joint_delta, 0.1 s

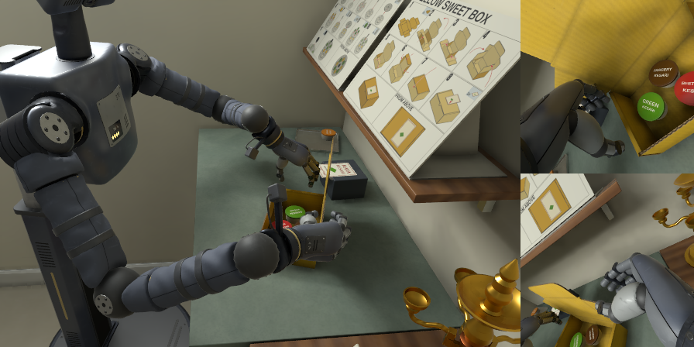R joints 31 21 6 93 73 -70 36, 626 -196 224, 7 95 -31, 100 -8 -1, 24, tips 15 27 125, 21 66 125, 4 66 125, -12 67 121, -28 69 109. L joints 54 29 -59 110 21 -94 43, 570 115 107, 12 24 -96, -98 20 -7, 69, tips 15 -5 124, 21 -89 125, 4 -89 126, -12 -90 121, -27 -90 109. Torso joints 723. Base. Camera 546 -841 717, -7 85 -53, 99 11 4

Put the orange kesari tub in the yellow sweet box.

R500500500500500500500501t500500500i500501500m500500500r500500500l500500500 L487596538537537531489501t500500500i500500500m500500500r500500500l500500500 B500500500
